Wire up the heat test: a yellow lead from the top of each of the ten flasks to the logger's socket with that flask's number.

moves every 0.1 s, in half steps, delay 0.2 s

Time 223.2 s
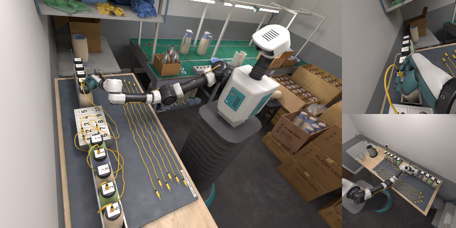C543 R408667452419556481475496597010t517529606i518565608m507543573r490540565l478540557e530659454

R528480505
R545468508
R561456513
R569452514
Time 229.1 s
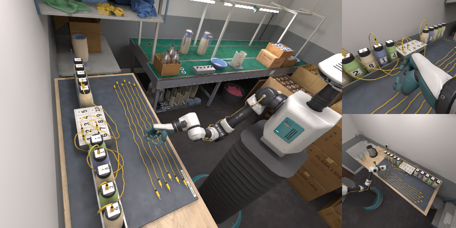C543 R512674371463574443410487541010t517530606i518565608m507543574r490540566l479539559e614686417

R556540415514446492500
R554542414516446493500
R550548416516446493500
R545552419514448492500
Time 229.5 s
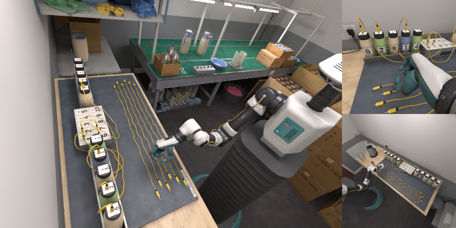C543 R523682355487580442401490508010t517530606i518565608m507543574r490540566l479539559e618687409

R528558436512456492500
R511558453509464494500
R495550473507480497500
R490536488502492500500
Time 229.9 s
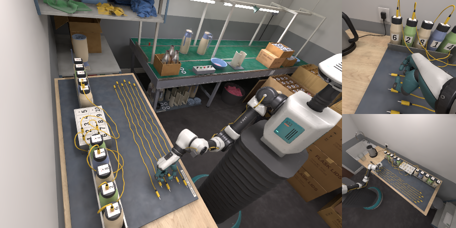C543 R534694338513586451405496470010t517530606i518565608m507543574r490540566l479539559e617684401

R494518497
R500504500
hold
hold
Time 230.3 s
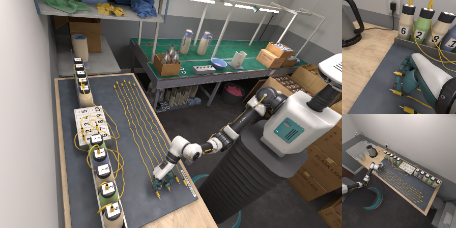C543 R533704333521587456410500457010t517530606i518565608m507543574r490540566l479539559e615683399

hold
R493510495500496500500
R482524489500490500500
R478538488500488500500
